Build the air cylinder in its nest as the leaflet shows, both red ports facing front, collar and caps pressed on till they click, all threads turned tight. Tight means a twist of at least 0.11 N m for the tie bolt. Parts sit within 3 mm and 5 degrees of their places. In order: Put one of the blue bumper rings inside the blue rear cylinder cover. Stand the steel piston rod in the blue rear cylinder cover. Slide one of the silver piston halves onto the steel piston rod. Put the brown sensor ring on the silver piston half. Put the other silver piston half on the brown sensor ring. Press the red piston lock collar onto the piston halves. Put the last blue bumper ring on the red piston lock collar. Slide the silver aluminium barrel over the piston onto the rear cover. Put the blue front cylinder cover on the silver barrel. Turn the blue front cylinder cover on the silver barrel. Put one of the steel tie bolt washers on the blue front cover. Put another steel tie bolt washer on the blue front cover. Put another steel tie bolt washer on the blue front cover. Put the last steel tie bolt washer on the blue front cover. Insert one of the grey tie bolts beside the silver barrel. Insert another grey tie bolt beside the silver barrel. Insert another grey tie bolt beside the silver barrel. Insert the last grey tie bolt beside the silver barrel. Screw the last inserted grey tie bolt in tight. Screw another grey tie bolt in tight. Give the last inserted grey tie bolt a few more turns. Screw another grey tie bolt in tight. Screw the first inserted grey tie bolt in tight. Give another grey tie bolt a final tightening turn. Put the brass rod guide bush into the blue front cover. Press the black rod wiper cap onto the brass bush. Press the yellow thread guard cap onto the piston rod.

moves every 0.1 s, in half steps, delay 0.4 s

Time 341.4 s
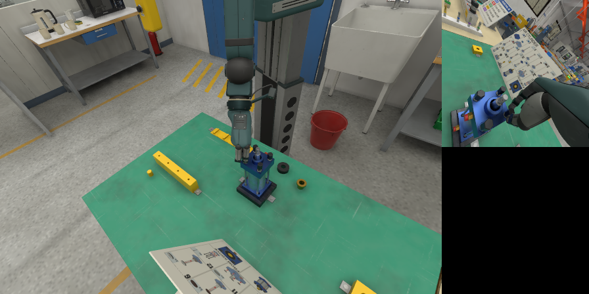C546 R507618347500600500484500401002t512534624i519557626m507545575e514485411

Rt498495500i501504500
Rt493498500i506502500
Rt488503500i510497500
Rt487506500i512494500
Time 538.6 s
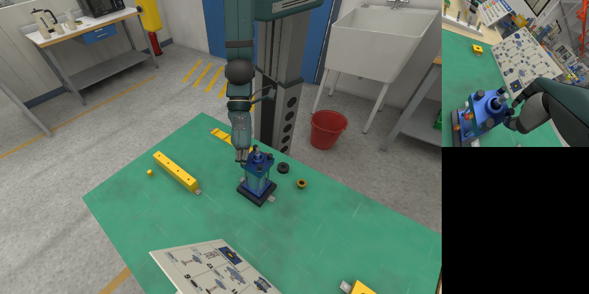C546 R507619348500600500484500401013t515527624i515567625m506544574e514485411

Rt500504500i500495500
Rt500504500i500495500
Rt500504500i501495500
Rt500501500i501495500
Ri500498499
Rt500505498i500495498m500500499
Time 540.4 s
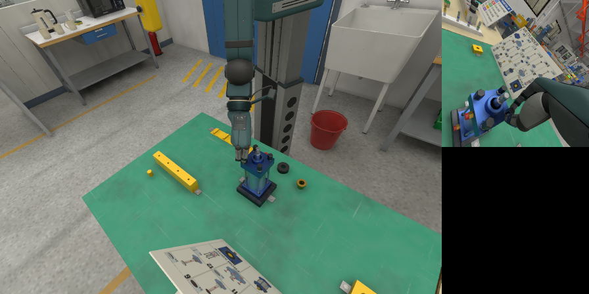C546 R507619348500600500484500401003t515533624i516559625m506544568e514485411

hold
Rm500501498
hold
hold
Rt501503499i501497499m500499502
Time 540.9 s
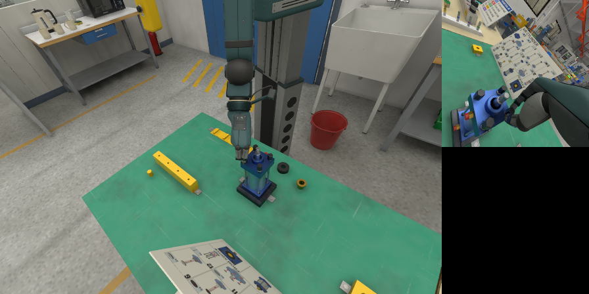C546 R507619348500600500484500401004t515533624i516559625m507544564e514485411

Rt500496500i500504500m500499503
Rt498495500i501505500m500499504
Rt494497500i505503500m500500503
Rt490501500i509499500
Rt488505500i511495500m500500502
Rt492507500i508494500
Rt499508499i502493499m500500502
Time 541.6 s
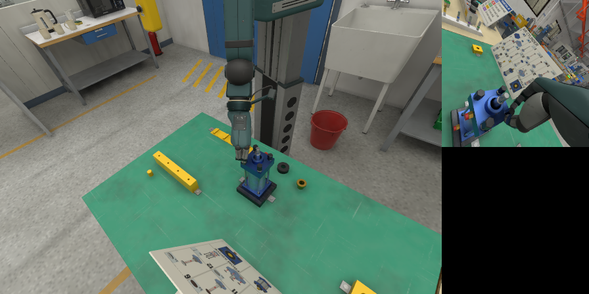C546 R507619348500600500484500401008t515530624i516562625m507544565e514485411

Rt505509499i496491498
Rt508510499i495490498
Rt508505500i496494499m500500501
hold
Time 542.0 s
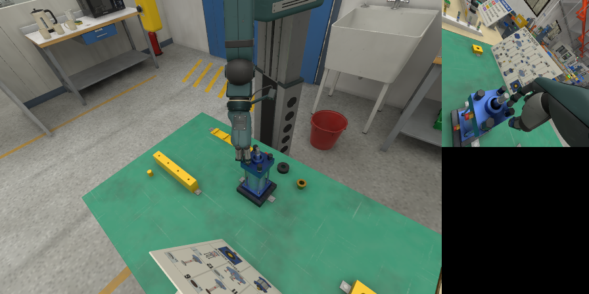C546 R507619348500600500484500401004t503533624i527559625m507544568e514485411

Rt507504499i496495497
Rt508504498i496495497
Ri495494497
Rt509505498i495494497
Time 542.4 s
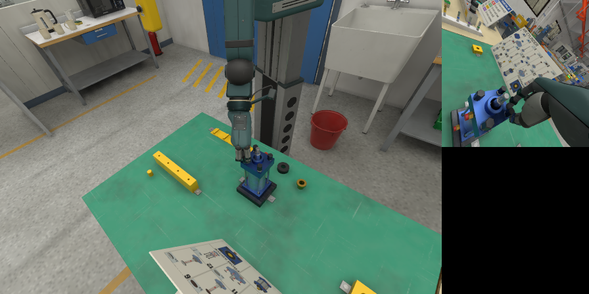C546 R507619347500600500484500401000t506538624i525554625m507544569e514485411

Rt510506498
hold
Ri499492498
Rt504507498i499493498
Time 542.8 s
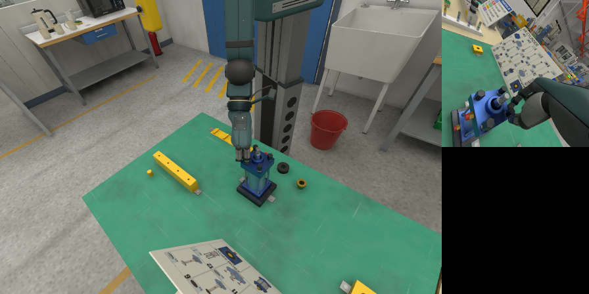C546 R508619347500600500484500401000t508537624i522556625m507544570e514485411

Rt504501499i499499499
Rt503495500i499504500m500500501
Rt503495500i499505500
hold
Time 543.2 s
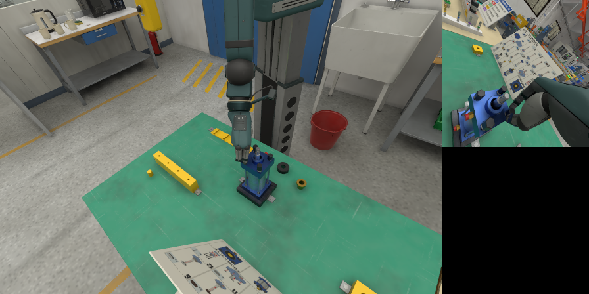C546 R507619347500600500484500401002t513534624i517558625m507544570e514485411

hold
Rt499499500i500501500
Rt499500500
Rm500500501
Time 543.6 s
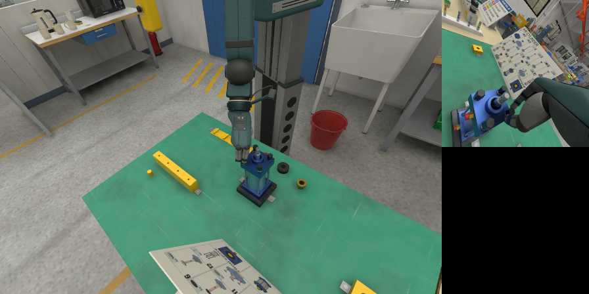C546 R507619348500600500484500401007t516531624i515561625m507544571e514485411

Ri500501500m500500502
hold
R500496500m500500502
R500478500
R500462500502500500500
R500454500m500499501
R500456500
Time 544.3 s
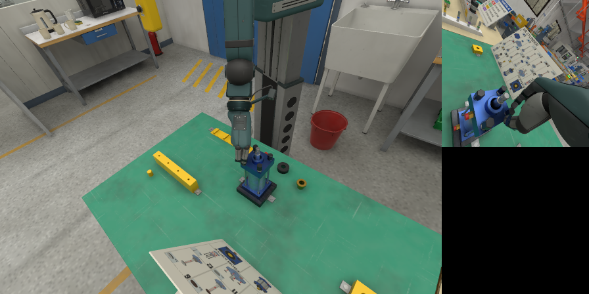C546 R507619348500600500484500401010t516529624i515564625m507544572e514485411

R500474500
hold
R500500500
hold
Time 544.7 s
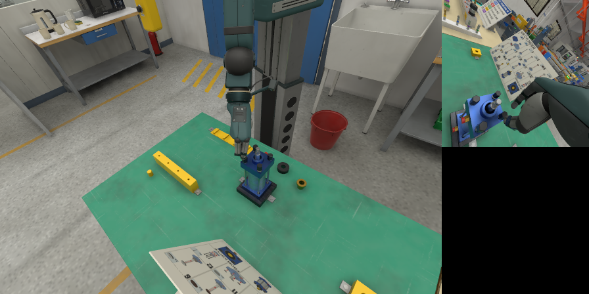C546 R507611348500600500484500401010t516529624i515564625m507544574e514480413

Ri500501500
Rt499495502i499507502
Rt499484503i499519503
Rt500470501i499528501
Rt501466498i500526498
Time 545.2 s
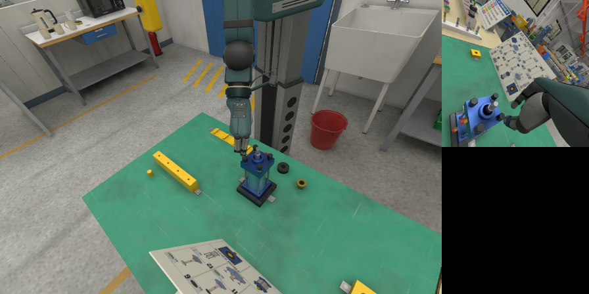C546 R507609347500600501484500401010t516529624i515564625m507543574e515477414

Ri501518497
Ri501515496
Rt500494498
hold
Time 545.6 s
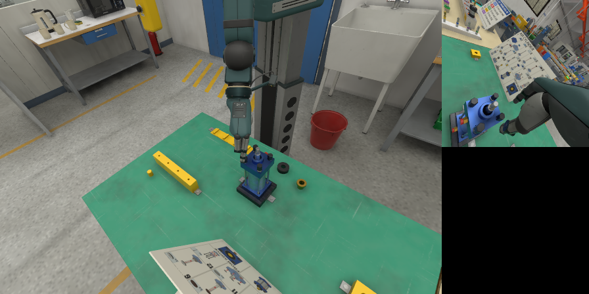C546 R507609347500600501484501401041t515509627i514587628m507543574e515477414

hold
R500502500500492506500t499514501i500485501
R500506500500484510500t500516499i500482498
R502508500502478514500t500515497i500484496
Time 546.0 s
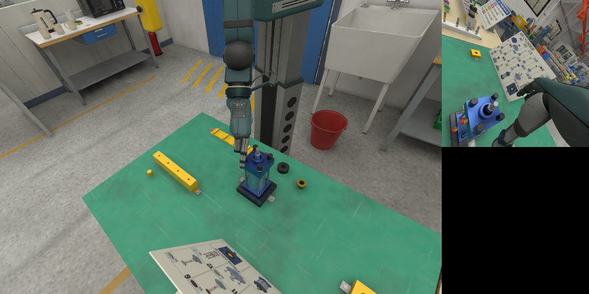C546 R507609347500600501484500401069t516490624i515605624m507543574e515477414

R502510500502476518500t500511490i501486483
R500510500500478516500t501512484i501489485
R500506500500486510500t500510486i501490489
R500502500500492506500t501511491i501491497
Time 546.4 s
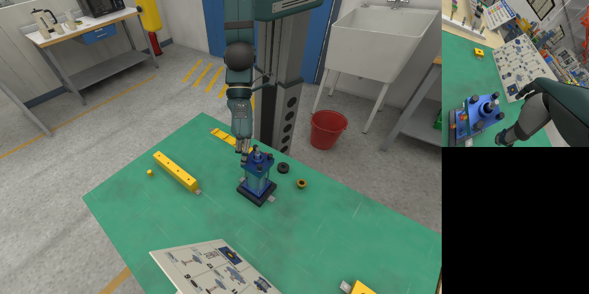C546 R507610347494600501491500400049t515502624i515589624m507543574e515477414

Rt500511497i501489500
Rt501511499i500495500
Rt500506500i500498500
Rt500498499i500498499m500500499
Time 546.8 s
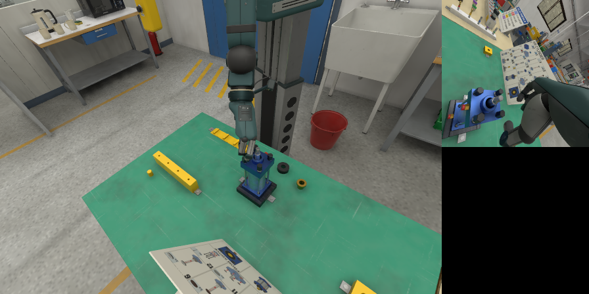C546 R507611347485599500504500400030t517515610i516576608m507543574e515479413

Rt500497500i500498500m499500500
Rt501500500
Rt500503500i500499500
Rt500503500
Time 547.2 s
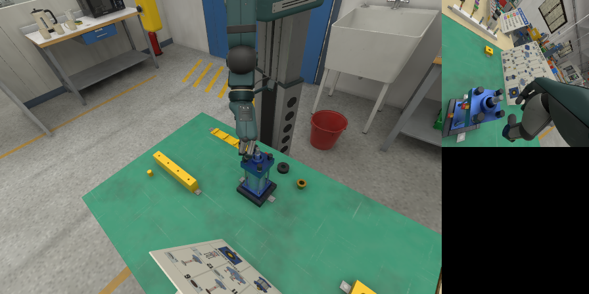C546 R507611347484599499506500400015t517526607i517568608m507543574e516479413

Rt500501499i501497499m500500499
Rt500501500i500499500m500501500
Ri500498499
R500514500t500501500i499501500
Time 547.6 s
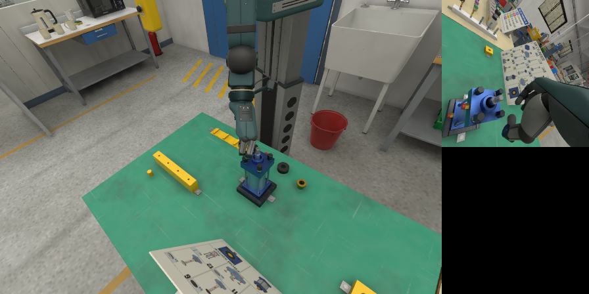C546 R507611347484599499506500400014t517526606i517566608m506543574e516479413

R500530500i500501500m500500501
R498538502
R498536500
R500530502
R500520502
R500512500
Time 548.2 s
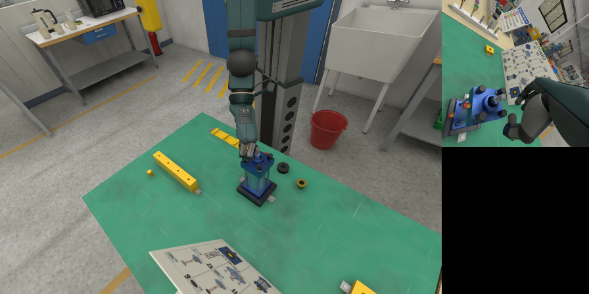C546 R507613347484599499506500400012t517527606i517565607m506544574e515482412

hold
hold
hold
Rt500505500i500495500
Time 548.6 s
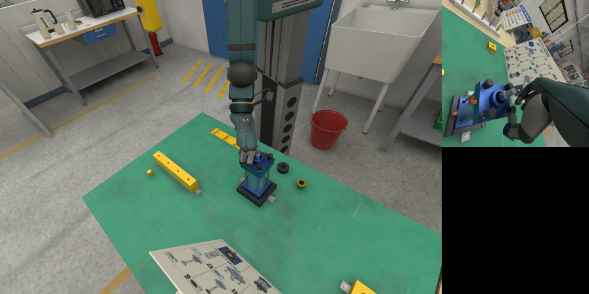C546 R507621347484599499506500400012t517528606i518566608m506543574e515487410

hold
hold
Rt501502500i501495500
Ri501495500
Rt500497500i500495500
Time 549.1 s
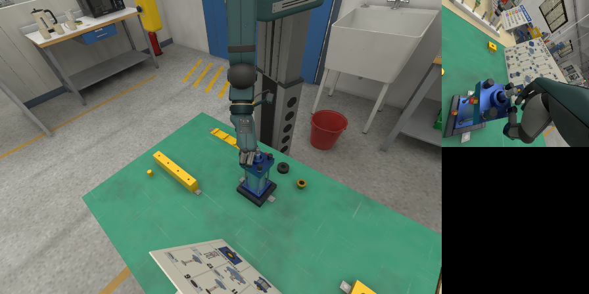C546 R507622347484599499506500400009t517530606i518564608m506543574e515488410

Rt500500499i500498499
Rt501511495i502490494m500500498
Rt502520489i504482487m500500497
Rt503523486i505479484
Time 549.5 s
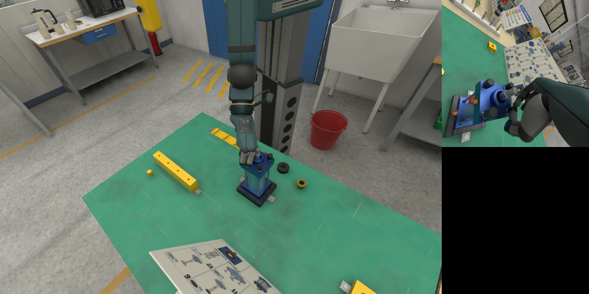C546 R507622347484599499506500400005t518531606i518558608m506543574e515488410

Ri505478483m500500497
Rt503524485i505476482m500500497
Rm500500497
Rm500500497
Rm500500497
R500502500500504498500
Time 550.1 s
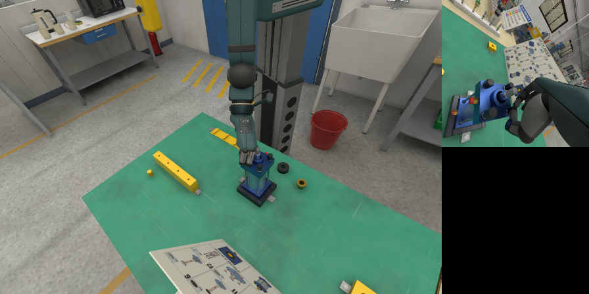C546 R507621347484599499506500400002t518534606i519558608m506544571e515488410

R500502500500508494500m500500497
R498502500500512490500
R498502502500516488500
R498502502498516488500t504524484m500501498
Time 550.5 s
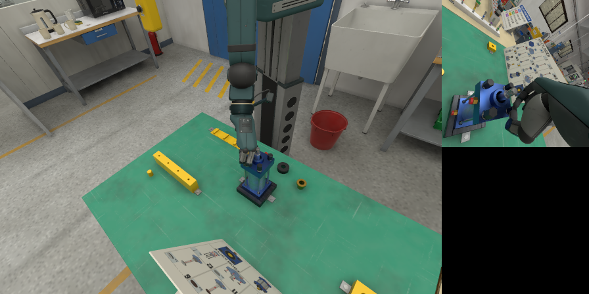C546 R507621347484599499506500400002t518534606i519558609m506544567e515487410

R498502502498516488500
R498502502498516488500
R498502502498518488500
R498502502498518488500
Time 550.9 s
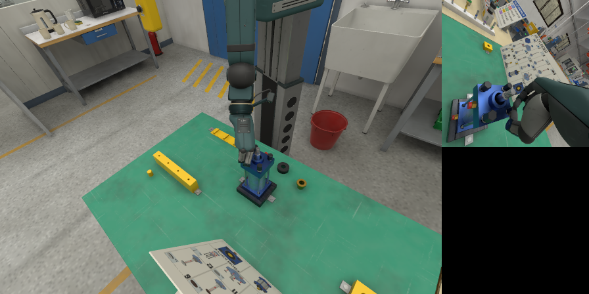C546 R507621347490600500497500400002t517534607i519558609m506544565e515487410

R498502502498516488500
R498502502498516488500
R498502502498516488500
R498504502496516488500
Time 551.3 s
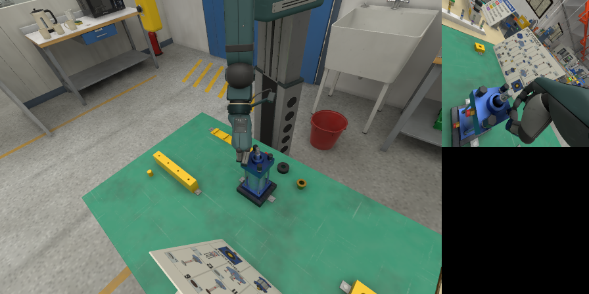C546 R507621347499600500485499401002t517534607i519558609m506545563e514487410

R498504502496516488500
R498504502496516488500
R498504502496516488500
R498504502494516488500
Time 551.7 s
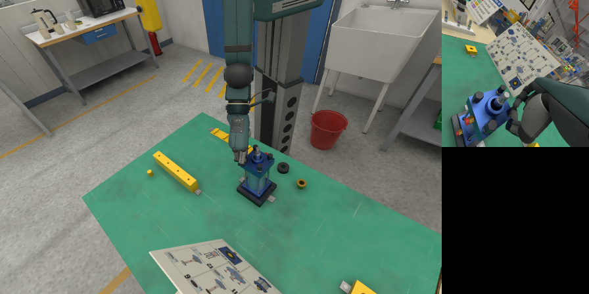C546 R507621347507600498473500404002t517534607i519558609m506545563e513487410

R498504502494516488500
R498504502494516488500
R498504502494516488500
R500504502494516488500
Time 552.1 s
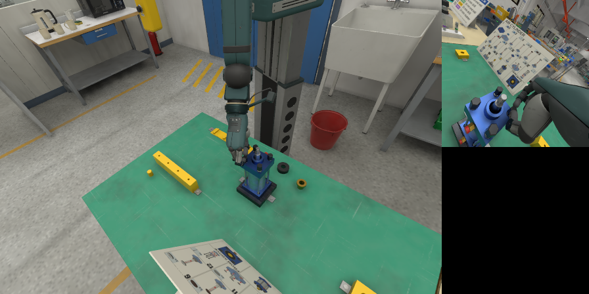C546 R507621347514599494463500407002t517534607i519558609m506545563e513488410

R500504502494516488500
R500504502492516490500
R500504502492514490500
R500506502492514490500
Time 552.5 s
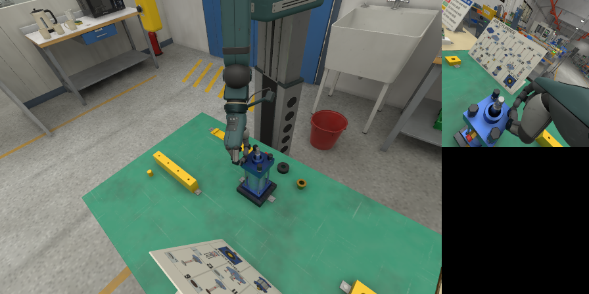C546 R507621347522597487451500413002t517534607i519558609m506545563e512488410

R500506502492514490500
R500506502494510492500
hold
R500504500
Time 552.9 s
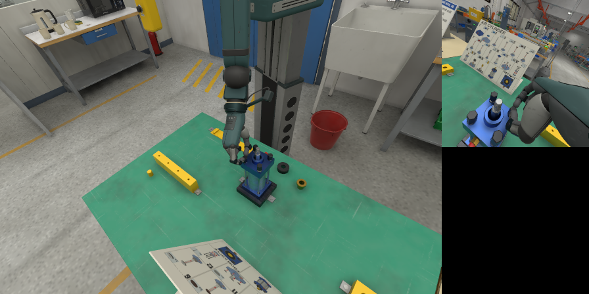C546 R507621347528594479441500419002t517534607i519558609m506545563e512489410

hold
hold
R500500500
hold
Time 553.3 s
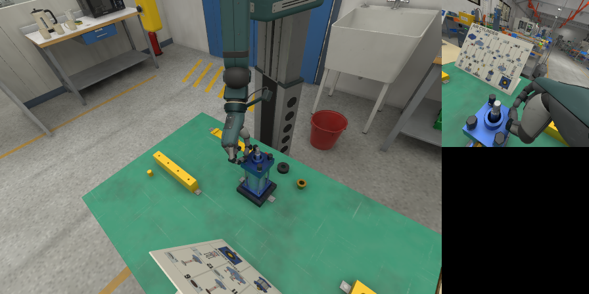C546 R507621347532591474436500423002t517534607i519558609m506545563e511490410

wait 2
Rt503518490i503482488
Rt501506497i501494497
Rt500499500i500501500
Rt500496501i499504500
Rt500494501i499507500m500500501
Rt500491501i499509499m500499505
Rt500496499i499505499m500498507
Rt500499499m500499507
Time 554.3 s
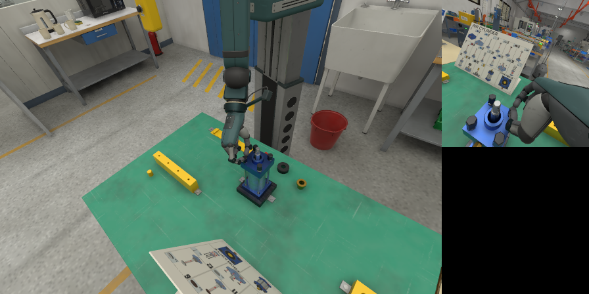C546 R507621347532591474436500423003t517534607i519558609m506545563e511490410

Rm500500506
Rm500501504
hold
Rt501500500
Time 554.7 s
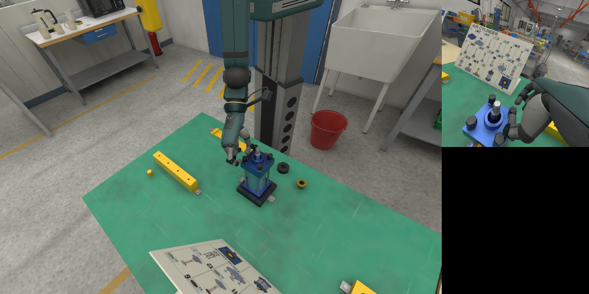C546 R507621347532591474436500423013t517527607i518567608m506543569e511490410

Rm500500501
R498500500500498502500
R500502500504494506500
R500504500508488510500
R502502498510482514500
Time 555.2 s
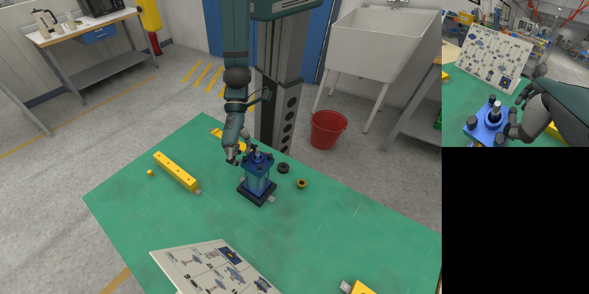C546 R508621347532591474436500423012t517528606i517567608m506544573e512490410

R500500498512478516500
R500498500512476518500
R500498500510474518500
R500498498508474518500
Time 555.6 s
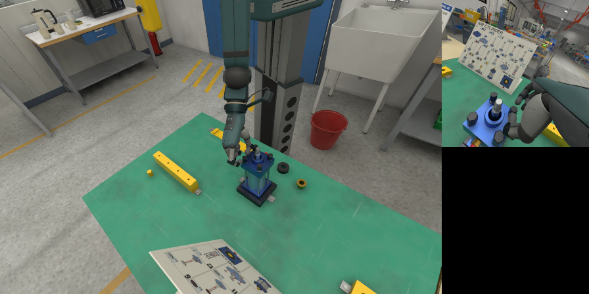C546 R508622347529593478440500420012t517528606i517567608m506543574e512490410

R500498498508476518500
R502498498508476516500
R502500498506474518500
R502500500506474518500
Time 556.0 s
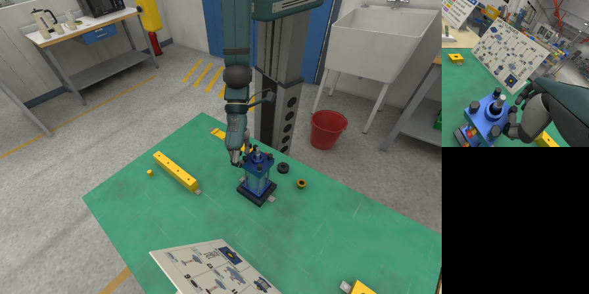C546 R507622348518598491457500410012t518528606i517567608m506543574e512488410

R502500500506474518500
R502498500504474518500
R502500500502474518500
R502500500502474518500
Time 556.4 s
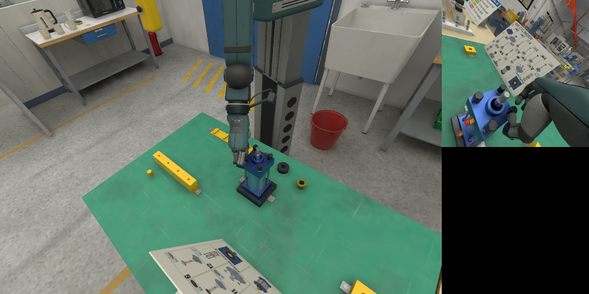C546 R507622347507600498473500404012t518528606i517567608m506543574e513488410

R502500500500474518500
R502498500500476518500
R502500500500476518500
R502500500498476520500
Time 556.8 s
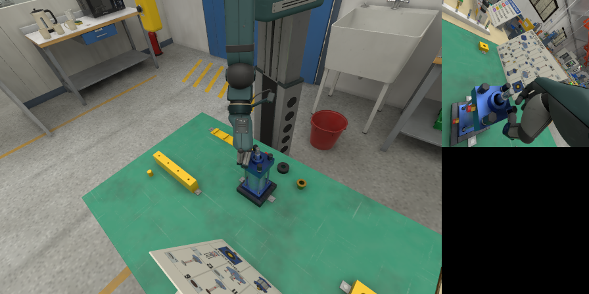C546 R507622347492600500495500400012t518528606i517567608m506543574e514488410

R502500502496476520500
R502500502496476520500
R502500502496476520500
R504500502494476520500
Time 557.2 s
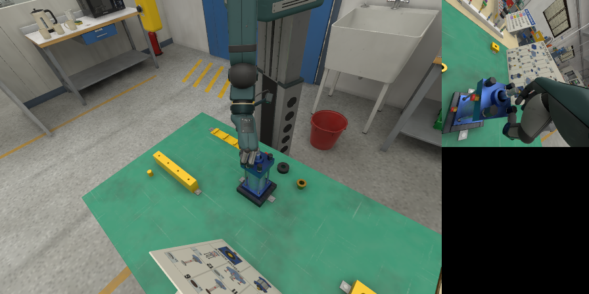C546 R507621347478598497514500401012t518528606i517567608m506543574e515488410

R504500500492478520500
R502500500494482516500
R500500502496488512500
hold
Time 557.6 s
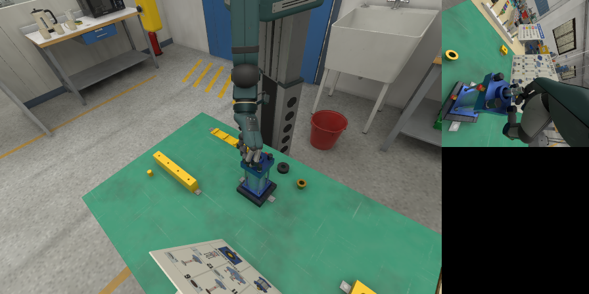C546 R507621347465593488531500405012t518528606i517567608m506543574e516488410

R500500500498498502500
hold
hold
Rt500505500i501495500
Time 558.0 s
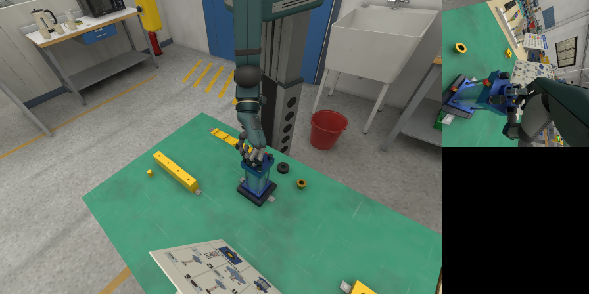C546 R507621347457588480542500409012t518528606i517567608m506543574e517489409

hold
Ri501495500
Ri500495500
Ri500495500
Rt500496500i500495500
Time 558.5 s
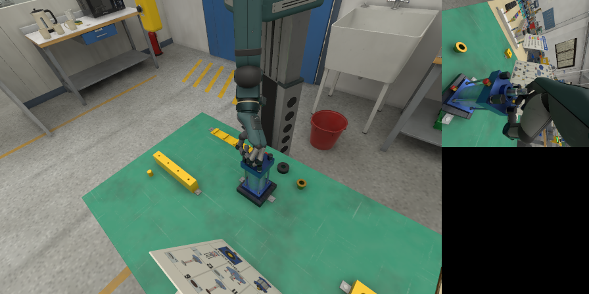C546 R507621347457588479543500410012t518528606i517567608m506543574e517489409

Rt500498500i500499500
Rt501509495i502491494m500500499
R498500502t502520490i504483488m500500497
Rt503524485i505478483
